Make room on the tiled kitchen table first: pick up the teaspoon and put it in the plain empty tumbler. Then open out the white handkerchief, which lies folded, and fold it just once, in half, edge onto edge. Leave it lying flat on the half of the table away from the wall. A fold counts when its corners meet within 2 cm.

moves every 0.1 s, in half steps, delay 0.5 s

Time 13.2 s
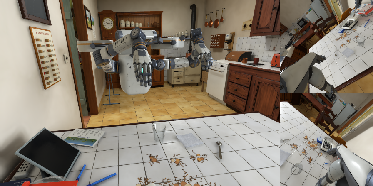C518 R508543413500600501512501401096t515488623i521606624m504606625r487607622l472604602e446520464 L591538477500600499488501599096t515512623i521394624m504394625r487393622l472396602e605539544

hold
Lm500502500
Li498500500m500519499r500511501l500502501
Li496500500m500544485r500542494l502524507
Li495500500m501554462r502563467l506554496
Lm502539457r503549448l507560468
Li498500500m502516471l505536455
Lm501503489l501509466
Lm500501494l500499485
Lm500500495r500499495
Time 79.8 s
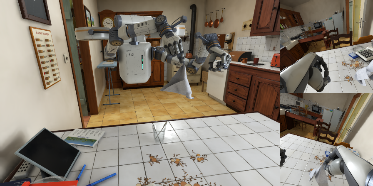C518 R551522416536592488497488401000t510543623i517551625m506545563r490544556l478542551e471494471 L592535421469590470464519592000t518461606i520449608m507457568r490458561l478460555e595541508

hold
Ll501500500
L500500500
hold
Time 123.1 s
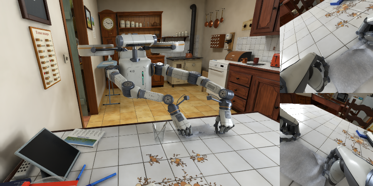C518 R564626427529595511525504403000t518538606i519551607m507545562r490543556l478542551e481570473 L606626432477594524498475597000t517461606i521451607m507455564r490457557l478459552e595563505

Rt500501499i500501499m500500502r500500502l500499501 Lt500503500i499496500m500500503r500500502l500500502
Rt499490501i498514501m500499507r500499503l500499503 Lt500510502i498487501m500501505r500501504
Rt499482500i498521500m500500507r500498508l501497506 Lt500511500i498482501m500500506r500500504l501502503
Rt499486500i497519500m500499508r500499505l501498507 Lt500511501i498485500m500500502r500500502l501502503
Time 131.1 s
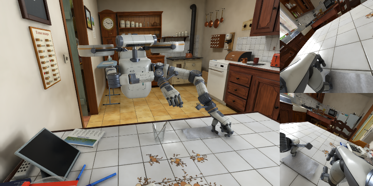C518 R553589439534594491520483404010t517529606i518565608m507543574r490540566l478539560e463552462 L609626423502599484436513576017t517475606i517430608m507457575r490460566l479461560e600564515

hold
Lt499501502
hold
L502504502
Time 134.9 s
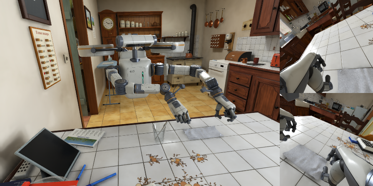C518 R565614432535594503524494403010t517529606i518565608m507543574r490540566l478539560e474566468 L612610428496599485444510582017t517476607i517430608m507457575r490460566l479461560e604556523

R500518500 L504524496
R500512500 L502518498
R500506500 L502510500
hold
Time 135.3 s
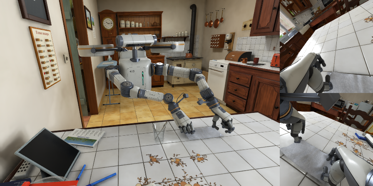C518 R568626431536593506525497403010t517529606i518565608m507543574r490540566l478539560e479570472 L607621422499599488437508577017t517476607i517430608m507457575r490460566l479461560e600561513

hold
hold
hold
Rt500499501
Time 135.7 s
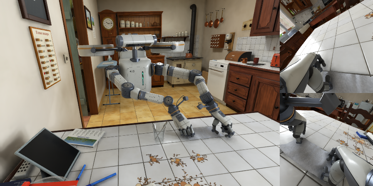C518 R568628431536593506525496403009t518530606i518565608m507543574r490540566l478539560e480572473 L608625421499599488436509577017t517476607i517430608m507457575r490460566l479461560e599562512

Rt500499502 L500498500
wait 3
Rt499499501 L506500498
L510502496
L510502494
L508502494
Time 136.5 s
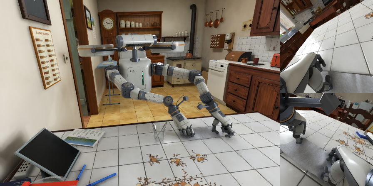C518 R568628431536593506525496403009t518530606i518565608m507543574r490540566l478539560e480572473 L608625421499599488436509577017t517476607i517430608m507457575r490460566l479461560e599562512

L508502494
Rt499498502 L510502494
L510500494
L508500494
L510500494
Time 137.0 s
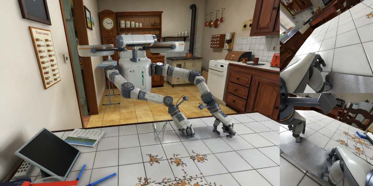C518 R568628431536593506525496403009t518530606i518565608m507543574r490540566l478539560e480572473 L610625421499599488436509577017t517476607i517430608m507457575r490460566l479461560e599562511

L510502494
L508502494
L506504496
L506506496
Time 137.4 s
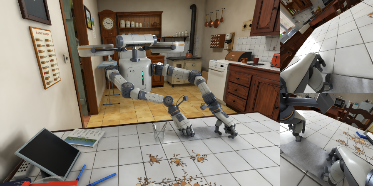C518 R568628431536593506525496403009t518530606i518565608m507543574r490540566l478539560e480572473 L612625419499599488436508577017t517476607i517430608m507457575r490460566l479461560e598563510

L504508498
hold
Rt498498501 L500504500
hold
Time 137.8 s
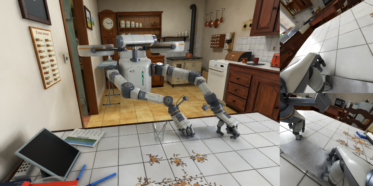C518 R568628431536593506525496403009t518530607i518565608m507543574r490540566l478539560e480572473 L613626418499599488436508577017t517476607i517430608m507457575r490460566l479461560e598563509

hold
R498492500t499497501 L502490500
R496476502 L502474504
R490452510t500499500 L502452512
R486440518t501502499 L502442520
R488458514 L502458514
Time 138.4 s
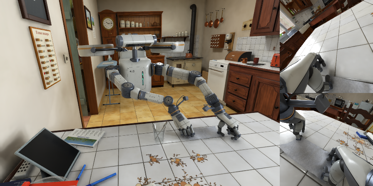C518 R568628431536593506525496403009t517530606i518565608m507543574r490540566l478539560e480572473 L614626418498599488436509577017t517476606i517430608m507457575r490460566l479461560e597563509

hold
R500498500
hold
hold
